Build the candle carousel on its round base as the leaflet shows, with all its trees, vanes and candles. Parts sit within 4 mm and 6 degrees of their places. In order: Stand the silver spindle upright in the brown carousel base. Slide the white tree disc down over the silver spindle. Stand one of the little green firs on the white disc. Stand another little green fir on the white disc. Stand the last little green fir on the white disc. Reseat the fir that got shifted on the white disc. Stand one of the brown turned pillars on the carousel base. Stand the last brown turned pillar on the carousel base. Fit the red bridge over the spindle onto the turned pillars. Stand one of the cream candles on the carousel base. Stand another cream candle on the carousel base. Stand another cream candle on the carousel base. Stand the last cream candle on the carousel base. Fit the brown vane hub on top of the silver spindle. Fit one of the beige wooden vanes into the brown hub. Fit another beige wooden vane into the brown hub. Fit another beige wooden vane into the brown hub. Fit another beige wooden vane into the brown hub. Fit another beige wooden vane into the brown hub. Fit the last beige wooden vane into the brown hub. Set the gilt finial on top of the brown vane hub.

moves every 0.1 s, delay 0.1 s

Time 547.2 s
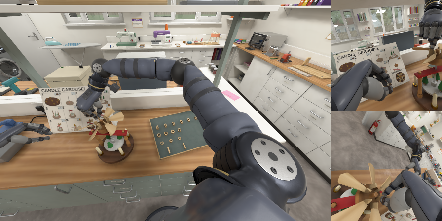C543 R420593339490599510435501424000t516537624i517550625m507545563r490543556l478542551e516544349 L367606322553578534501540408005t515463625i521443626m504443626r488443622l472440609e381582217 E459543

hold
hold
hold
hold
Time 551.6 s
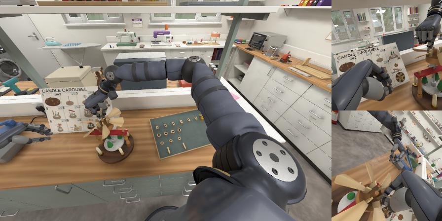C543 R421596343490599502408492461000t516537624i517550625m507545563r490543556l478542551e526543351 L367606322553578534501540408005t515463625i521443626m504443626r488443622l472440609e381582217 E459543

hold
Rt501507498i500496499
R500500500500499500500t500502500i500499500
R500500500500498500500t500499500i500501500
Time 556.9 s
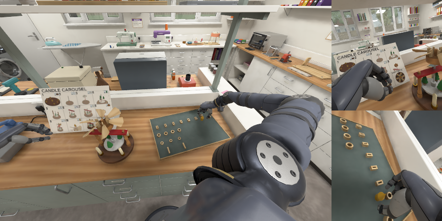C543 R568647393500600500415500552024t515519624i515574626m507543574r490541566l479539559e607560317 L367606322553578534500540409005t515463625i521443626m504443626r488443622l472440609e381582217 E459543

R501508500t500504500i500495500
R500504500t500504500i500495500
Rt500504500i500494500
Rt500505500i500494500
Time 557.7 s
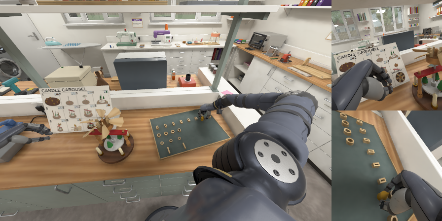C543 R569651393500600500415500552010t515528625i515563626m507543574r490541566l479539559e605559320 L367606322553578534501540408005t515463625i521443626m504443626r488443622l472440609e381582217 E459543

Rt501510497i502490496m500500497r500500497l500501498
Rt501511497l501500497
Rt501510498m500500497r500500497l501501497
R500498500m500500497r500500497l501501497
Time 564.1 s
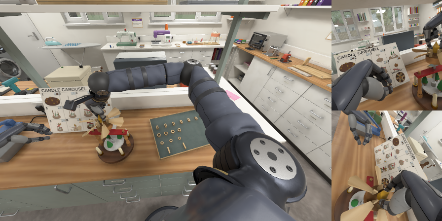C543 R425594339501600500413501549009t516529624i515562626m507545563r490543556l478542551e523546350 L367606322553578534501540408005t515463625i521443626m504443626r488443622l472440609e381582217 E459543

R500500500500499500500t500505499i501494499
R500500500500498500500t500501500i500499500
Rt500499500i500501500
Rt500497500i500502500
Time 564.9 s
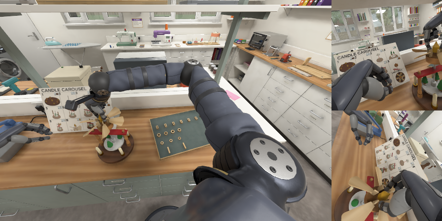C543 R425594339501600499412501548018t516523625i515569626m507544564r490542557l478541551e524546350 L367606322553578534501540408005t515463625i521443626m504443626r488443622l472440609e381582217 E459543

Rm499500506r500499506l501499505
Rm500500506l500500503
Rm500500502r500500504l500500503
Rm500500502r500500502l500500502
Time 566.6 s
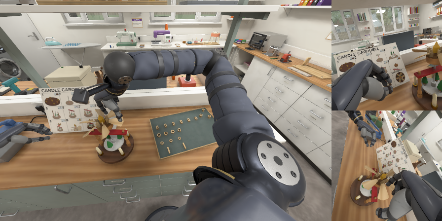C543 R451575324501600500412501548041t516508624i515585625m506544574r490541566l478539560e542537351 L367606322553578534500540408005t515463625i521443626m504443626r488443622l472440609e381582217 E459543

R510496493
hold
hold
hold
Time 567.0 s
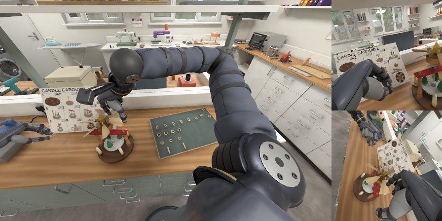C543 R455573321501600500412501548041t515508624i515585625m506544574r490541566l478539560e546535350 L367606322553578534501540409005t515463625i521443626m504443626r488443622l472440609e381582217 E459543

R489504499500498500500
R476508498500497500500
R464511498500496500500
R457513498500495501500
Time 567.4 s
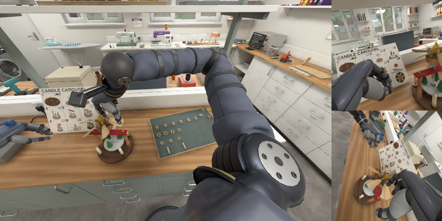C543 R448575321501600500411501545041t515508624i515585625m506544574r490541566l478539560e540535350 L367606322553578534500540409005t515463625i521443626m504443626r488443622l472440609e380582217 E459543

R454515498500494501500
R455515498500494501500e463505496
R456514498501494501500
R457516498501495501500
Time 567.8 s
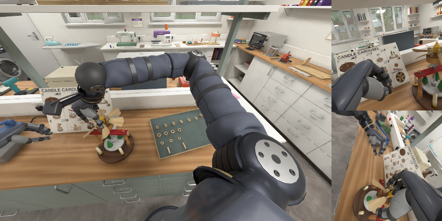C543 R428582320501600499407501537041t515508624i515585625m506544574r490541566l478539560e525538349 L367606322553578534501540408005t515463625i521443626m504443626r488443622l472440609e381582217 E459543

R463522498500496501500
R471528499500496501500
R483525500
R494519500
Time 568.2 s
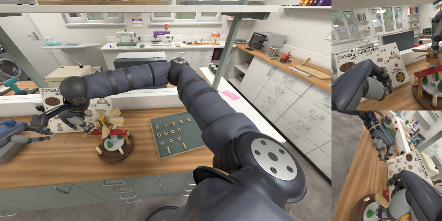C543 R414592319501600500405501531041t516508624i515585625m506544574r490541566l478539560e511543347 L367606322553578534501540408005t515463625i521443626m504443626r488443622l472440609e381582217 E459543

R500510500
hold
hold
hold
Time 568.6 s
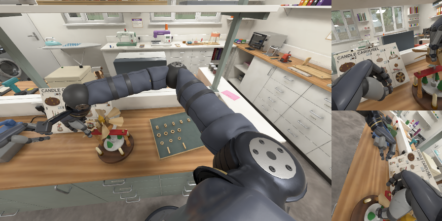C543 R413595319500600500405500531041t516508624i515585625m506544574r490541566l478539560e509546346 L367606322553578534500540408005t515463625i521443626m504443626r488443622l472440609e381582217 E459543

R498500501
R496500502
R496500501
R497500500
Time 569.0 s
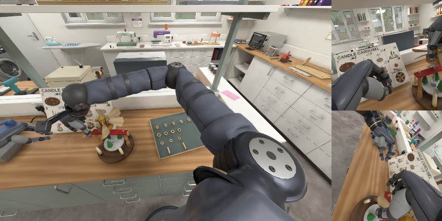C543 R412595319500600500405500531041t516508624i515585625m506544574r490541566l478539560e509547346 L367606322553578534501540408005t515463625i521443626m504443626r488443622l472440609e381582217 E459543

R497500500
R498500501
hold
hold
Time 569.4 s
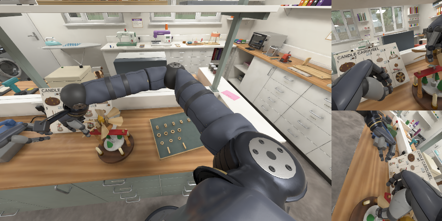C543 R411596320500600500405500531041t516508624i515585625m506544574r490541566l478539560e508547346 L367606322553578534501540408005t515463625i521443626m504443626r488443622l472440609e381582217 E459543

hold
R499500500
hold
R499500500
R499499501
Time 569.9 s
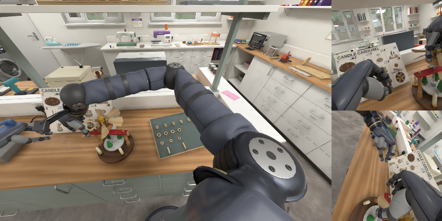C543 R410596320500600500405500531041t516508624i515585625m506544574r490541566l478539560e508547346 L367606322553578534501540408005t515463625i521443626m504443626r488443622l472440609e381582217 E459543

Re501496500
hold
hold
R503493498
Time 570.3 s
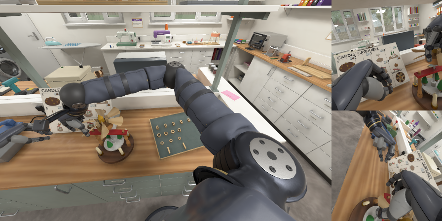C543 R410595320500600500405500531041t516508624i515585625m506544574r490541566l478539560e508546346 L367606322553578534501540408005t515463625i521443626m504443626r488443622l472440609e381582217 E459543

R506484498
R508469498
R512458498
R527462496
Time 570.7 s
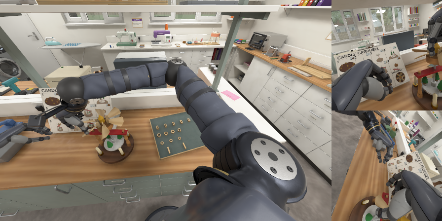C543 R412588319500600500405500531041t516508624i515585625m506544574r490541566l478539560e509542346 L367606322553578534501540408005t515463625i521443626m504443626r488443622l472440609e381582217 E459543

R543474495e536484508
R553482496
R555486496
R555489495
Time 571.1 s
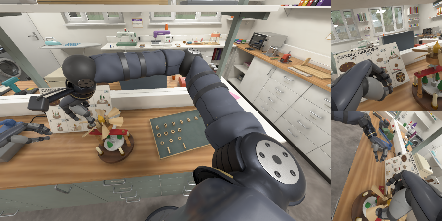C543 R428575318500600500405499531041t516508624i515585625m506544574r490541566l478539560e523536349 L367606322553577534501540409005t515463625i521443626m504443626r488443622l472440609e381582217 E459543

R551490495
R540491496
R528494497
R514498499
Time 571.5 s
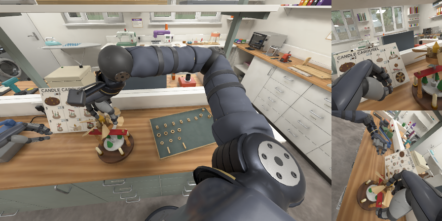C543 R449571316499600500405499531041t516508624i515585625m506544574r490541566l478539560e541535350 L367605322553578534500540409005t515463625i521443626m504443626r488443622l472440609e381582217 E459543

R504500500
hold
hold
hold
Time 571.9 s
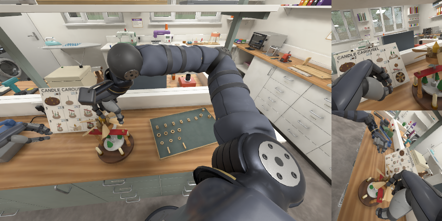C543 R453570316500600500405500531041t516508624i515585625m506544574r490541566l478539560e545535350 L367606322553578534501540408005t515463625i521443626m504443626r488443622l472440609e381582217 E459543

hold
hold
hold
hold
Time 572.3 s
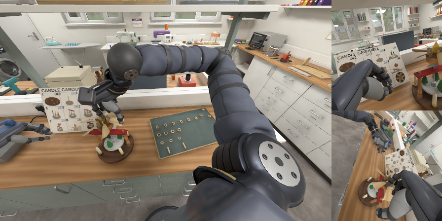C543 R453570316500600500405500531041t516508624i515585625m506544574r490541566l478539560e544535350 L367606322553578534501540408005t515463625i521443626m504443626r488443622l472440609e381582217 E459543

hold
hold
hold
hold
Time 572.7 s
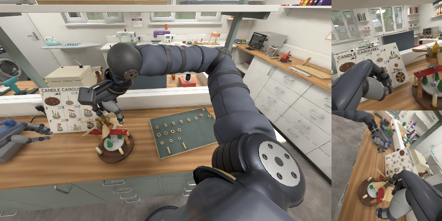C543 R453570316500600500405500531041t516508624i515585625m506544574r490541566l478539560e545535350 L367606322553578534501540408005t515463625i521443626m504443626r488443622l472440609e381582217 E459543

hold
hold
hold
hold
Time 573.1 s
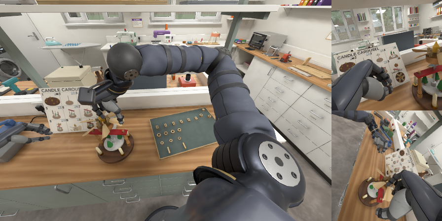C543 R453570316500600500405500531041t516508624i515585625m506544574r490541566l478539560e545535350 L367606322553578534501540408005t515463625i521443626m504443626r488443622l472440609e381582217 E459543

done
